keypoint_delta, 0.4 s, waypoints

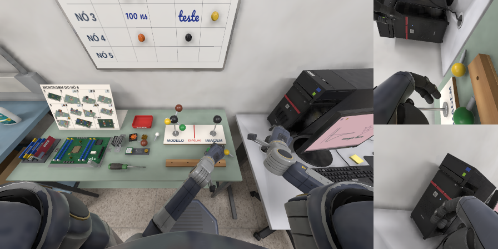R 398 518 323, 22 87 44, 60 -47 64, 53, tips 15 13 124, 24 81 125, 6 81 125, -10 41 66, -21 39 59. L 140 636 304, -9 72 69, -92 20 -33, 53, tips 15 -13 124, 24 -81 125, 6 -81 125, -10 -40 67, -21 -39 60. Base. Head 0 53. Camera 1513, 0 80 61, 100 0 0

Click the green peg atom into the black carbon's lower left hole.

R500500501502498502497502497t500500500i500500500r500500499l500500500 L490550517508501505520499497t500500500i500500500m500500500r500500499l500500500 B500500500
